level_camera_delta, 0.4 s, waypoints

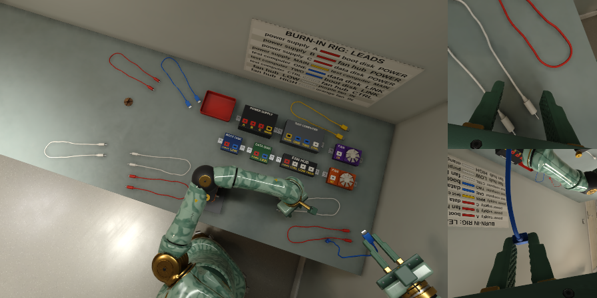R 376 757 -92, -46 45 76, -81 15 -57, 16. L 289 1185 -21, 27 90 -33, -77 -1 -64, 45. Base. Camera 1272, 1 98 19, 100 -1 0

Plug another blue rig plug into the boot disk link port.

R500500500500500500484 L619545400490487490498 B500500500
